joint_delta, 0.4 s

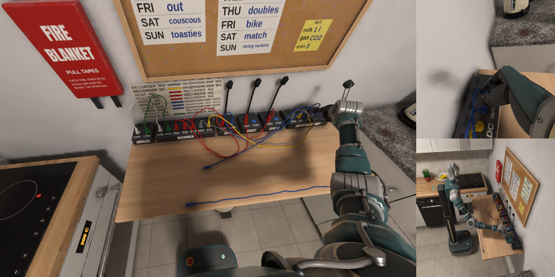R joints 35 45 4 52 25 -51 87, 647 -640 1007, 74 18 -64, 0 -96 -28, 0, tips 12 37 125, 16 55 126, 6 45 63, -10 43 56, -22 42 51. Torso joints 812. Base. Head -7 52. Camera 129 -15 1527, 62 -7 -79, -12 -99 0

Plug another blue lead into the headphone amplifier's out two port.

R469496496533446529532500t511535483i506470484m500500501r500500500l500500500 B500500500
